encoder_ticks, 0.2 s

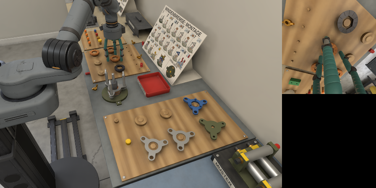R joints 5 -60 57 72 -16 59 58, 482 365 882, 0 0 -100, -33 -95 0, 77. Torso joints 796. Base. Camera 247 -659 1549, 27 68 -68, 93 -36 1
2105,1365,2702,2867,1865,2721,2712,77,796,0,0,2048

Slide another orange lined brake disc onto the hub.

2101,1372,2704,2862,1869,2728,2702,51,796,0,0,2048
